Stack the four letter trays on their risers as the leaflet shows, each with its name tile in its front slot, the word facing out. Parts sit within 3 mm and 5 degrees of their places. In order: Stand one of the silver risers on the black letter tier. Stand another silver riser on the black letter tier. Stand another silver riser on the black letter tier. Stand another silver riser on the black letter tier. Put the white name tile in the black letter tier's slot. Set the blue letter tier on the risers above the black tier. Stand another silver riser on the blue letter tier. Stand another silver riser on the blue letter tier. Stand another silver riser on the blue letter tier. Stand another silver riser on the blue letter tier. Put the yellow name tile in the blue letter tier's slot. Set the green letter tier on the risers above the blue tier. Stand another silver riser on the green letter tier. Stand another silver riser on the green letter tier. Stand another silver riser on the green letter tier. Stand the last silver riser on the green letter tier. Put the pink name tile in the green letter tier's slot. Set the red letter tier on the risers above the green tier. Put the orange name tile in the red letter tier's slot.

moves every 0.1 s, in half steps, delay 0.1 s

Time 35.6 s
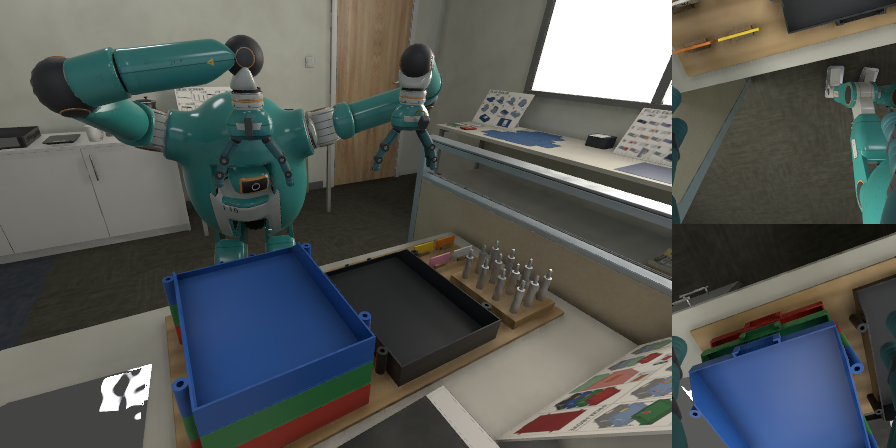C527 R457560416500600500599500517126t500425646i512574647m488574647e385515400 L545561453500600501402500482126t500575645i512426647m488426647e566527519

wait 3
L498502499
L497504498500502500500
L497504498501502503500
L498504496501502503500e504510493
L496506495e506512492
L493508496501504503500e504510491
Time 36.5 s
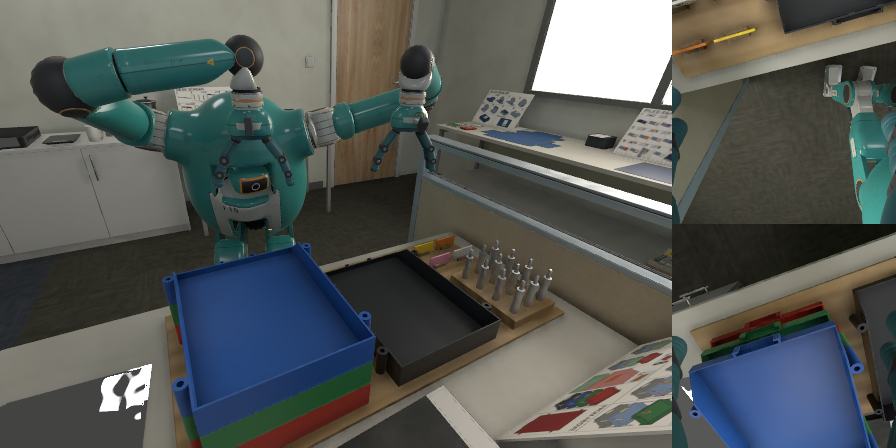C527 R457560416500600500599500517126t500425646i512574647m488574647e385515400 L544562452499600501401499483126t500575645i512426647m488426647e567528518

L492508494e504508491
L491508492501504503500e505510489
L491510492501506503500e504510486
L491510492501506503500e504510486
L489508491502506501500e506510484
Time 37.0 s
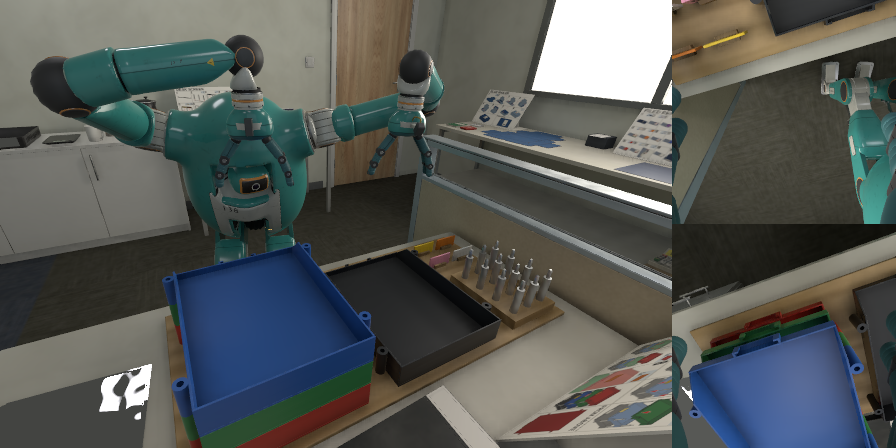C527 R457560416500600500599500517126t500425646i512574647m488574647e385515400 L542564451497600501401497487126t500575645i512426647m488426647e568531515

L488510489502506501500e505510482
L488510489502508501500e505510482
L486508488502508501500e505508482
L486508488502508501500e503504481
L486508488502508501500e503504481
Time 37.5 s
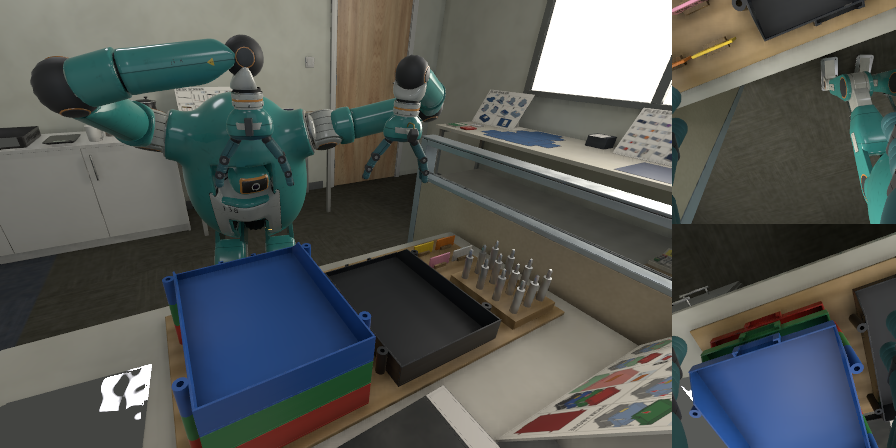C527 R457560416500600500599500517126t500425646i512574647m488574647e386515400 L538567448496600503400496494126t500575645i512426647m488426647e569533510

L486508488500508500500e503506478
L486506488501508498500e501502477
L486504488502508497500e501498477
L488504489502508497500e499496476
L489502488502508497500e500494478
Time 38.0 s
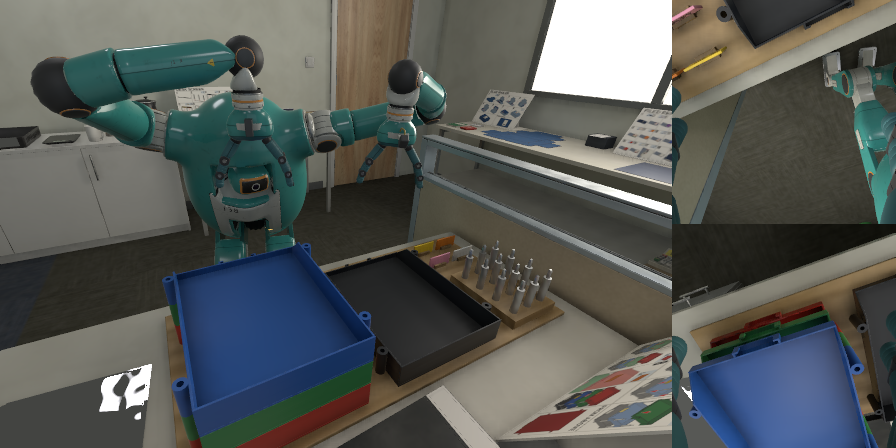C527 R457560416500600500599500517126t500425646i512574647m488574647e386515399 L535568445497600505400497501126t500575645i512426647m488426647e570534504

L491502489502506497500e499492480
L491498489501506496500e498490482
L492498490502506494500e496488481
L496496492502504494500e496486485
L497494493500504493500e494484487
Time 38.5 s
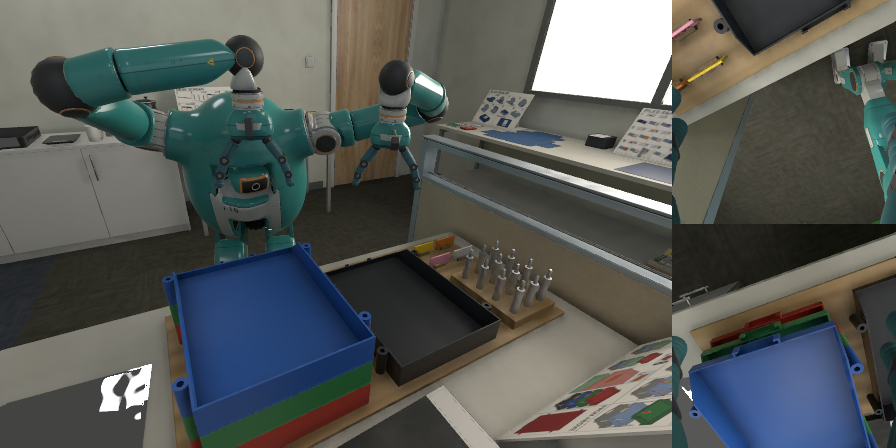C527 R457560416500600500599500517126t500425646i512574647m488574647e386515399 L532569441502600507400501508126t500575645i512426647m488426647e569531498

L499492494500504493500
L501492496501502491500
L502490497501500491500
L504490498500500493500
L508488498500498493500e496484499
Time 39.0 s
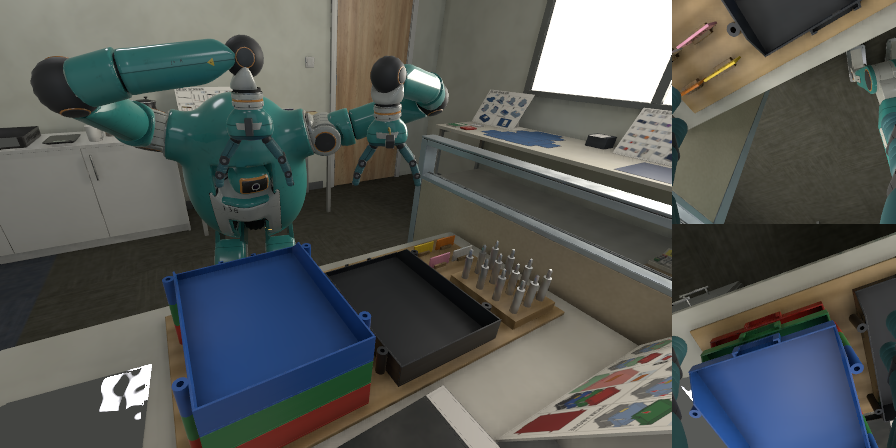C527 R457560416500600500599500517126t500425646i512574647m488574647e386515400 L532566440509599508401509510126t500575645i512426647m488426647e567526495

L510486499500498493500e497490498
L511486502500496493500e498496499
L513488506499494494500e500504500
L513486506499494494500e503506502
L513488509499494494500e504510501
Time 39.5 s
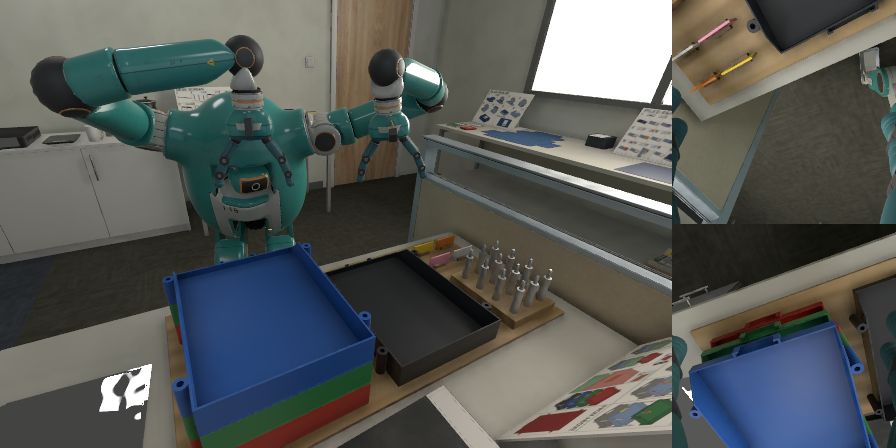C527 R457560416500600500599500517126t500425646i512574647m488574647e385515400 L535563440515599508401515507126t500575645i512426647m488426647e566524495

L515488510498494496500e507518500
L515486510497492498500e507520500
L515488510498492499500
Re500502500 L516492513498492499500e497498522
L514492514498492499500e493494529
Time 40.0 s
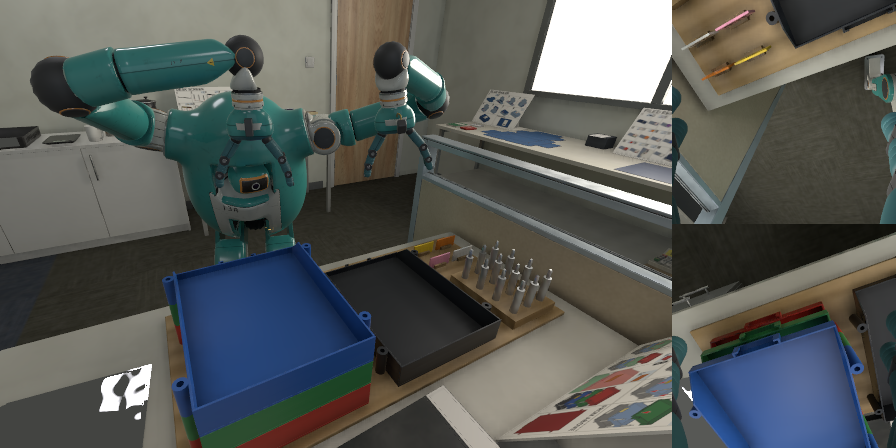C527 R457560416500600500599500517126t500425646i512574647m488574647e385514400 L539559443518598507402518500126t500575645i512426647m488426647e568528496

L515482517496490499500e493494532
L517470518492488502500e495486540
L521478523493486503500e497492541
L521478523494486506500e498496542
L519486522494488506500e501502539
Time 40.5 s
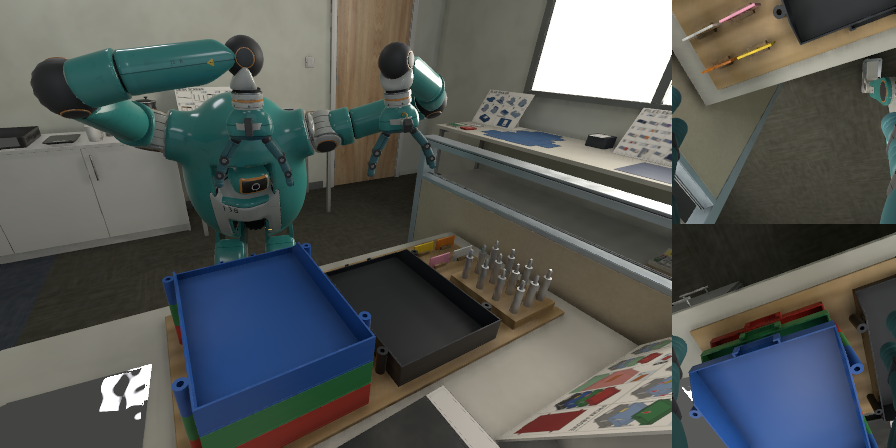C527 R457560416500600500599500517126t500425646i512574647m488574647e386515399 L542559446517598506402517495126t500575645i512426647m488426647e568529501

L512494518497490505500e503508528
L507500512497494505500e502512518
L505504511498496506500e503516517
L505504511498496506500e460442564
L503504509498496506500e458438563
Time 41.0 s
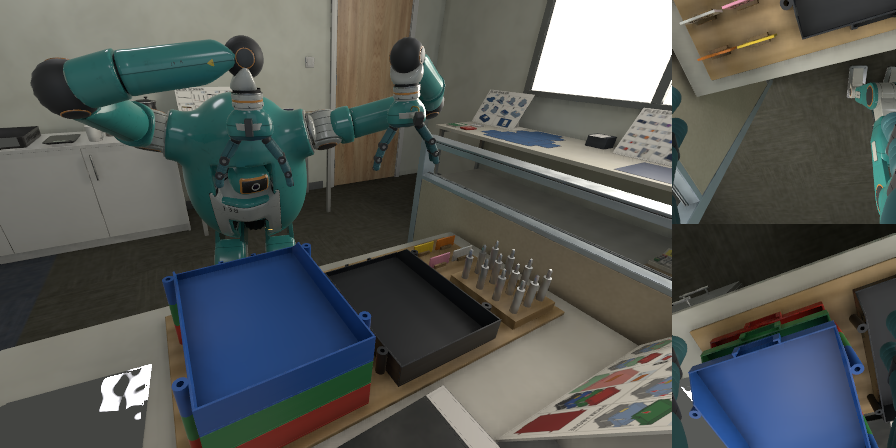C527 R457560416500600500599500517126t500425646i512574647m488574647e386515399 L545558450511599504402511486126t500575645i512426647m488426647e569531509

L503504509498496506500e489478534
L503500507497496505500e507526504
L503502507497496505500e519564482
L501508506498498506500e516554484
L499508504498498506500e508536491
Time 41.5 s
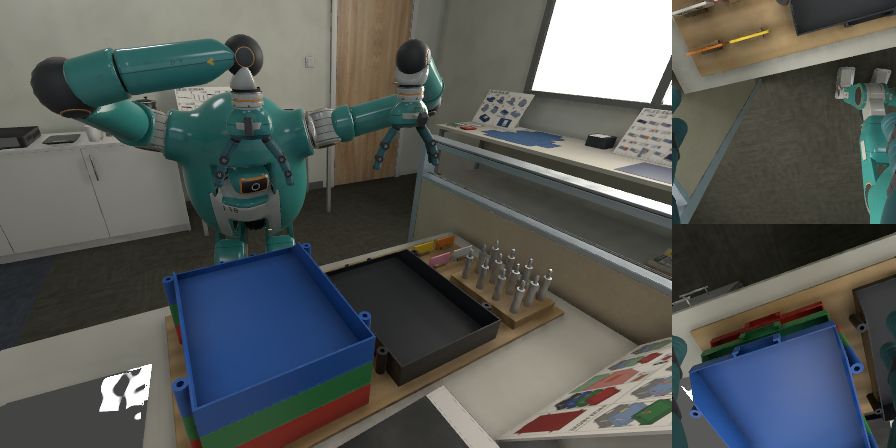C527 R457560416500600500599500517126t500425646i512574647m488574647e386515399 L545559452505600501402506482126t500575645i512426647m488426647e568532513

L499506502499498504500e503516499
L501504503499498504500e501508503
L501502503e501506503
L499502502499500502500e501504503
Le502506501
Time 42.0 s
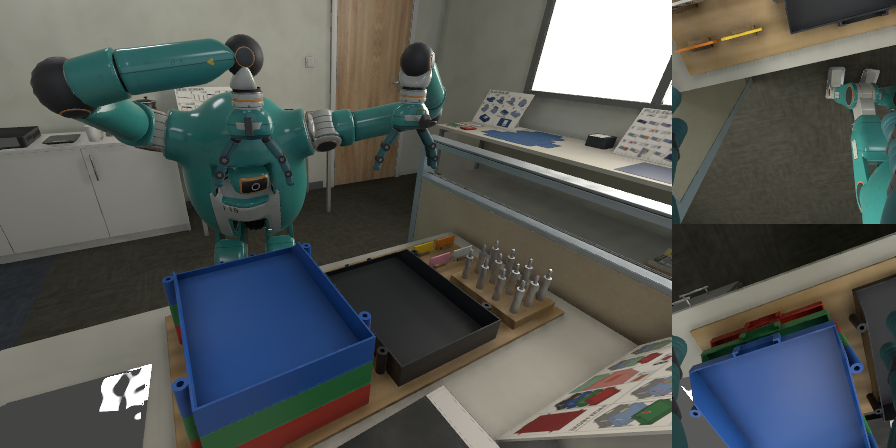C527 R457560416500600500599500517126t500425646i512574647m488574647e386515399 L545560453501600500402501481126t500575645i512426647m488426647e570538513

Le501504498
L500500500e500500500
Le501502503
Le500500500
Le500500500
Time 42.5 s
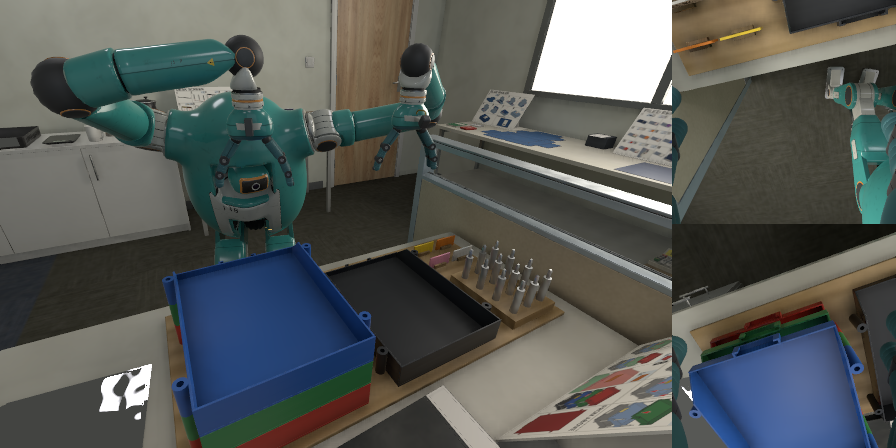C527 R457560416500600500599500517126t500425646i512574647m488574647e386515399 L545561453500600500402500481126t500575645i512426647m488426647e570539513

Le497490508
hold
Rt500503500i500497500m500497500 Lt500497500i500503500m500503500
R500498500t500512500i500489500m500489500 L500498500t500488500i500512500m500512500
R500496500i500488500m500488500 L500496500t500488500i500512500m500512500e499494502
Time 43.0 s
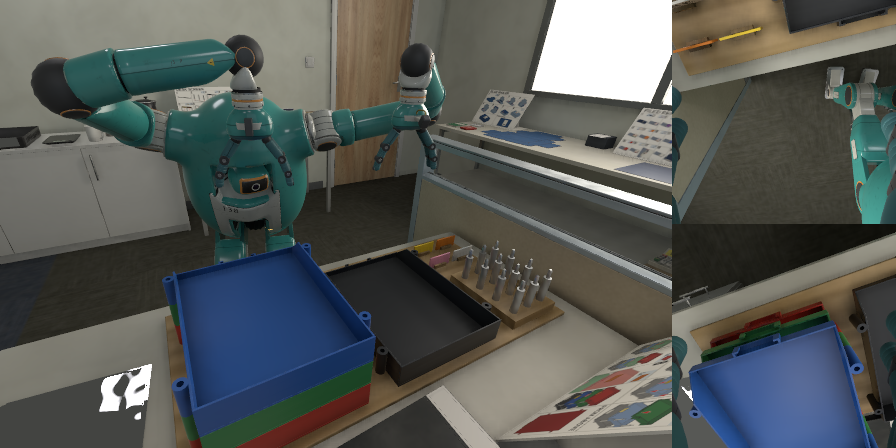C527 R457560416500600500599500517126t500426646i512573647m488573647e386515399 L545561453500600500402500481126t500574646i512427647m488427647e569537514

Rt500510499i500489499m500489499 Lt500490500i500511500m500511500e498492506
Rt500507499i500490499m500490499 Lt500493500i500511500m500511500
Rt500506500i500489500m500489500 Lt500494500i500511500m500511500
Rt500506500i500488500m500488500 Lt500494500i500511500m500511500
Rt500506500i500487500m500487500 Lt500494500i500511500m500511500
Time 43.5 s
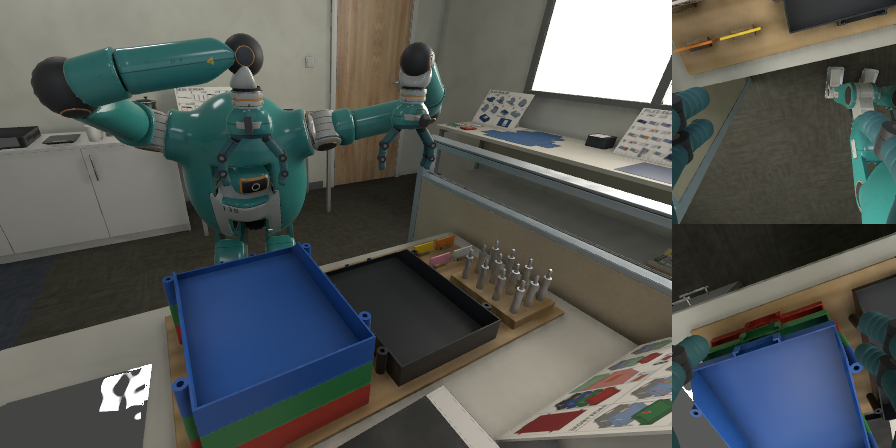C527 R457560416500600500599500517096t500441645i512555646m488555646e386515399 L545560453500600500402500481096t500559646i512446647m488446647e569536515

Rt500508500i500488500m500488500 Lt500493500i500511500m500511500
R500496500t500508500i500488500m500488500e501502498 L500496500t500492500i500511500m500511500
R500482500t500509500i500488500m500488500e508508496 L501482503499500502500t500491500i500512500m500512500e501484503
R501464503498500499500t500509500i500488500m500488500e511502495 L501464503t500491500i500512500m500512500e499468504
R501450503t500509500i500488500m500488500e511486502 L499452502498500499500t500491500i500512500m500512500e499456502
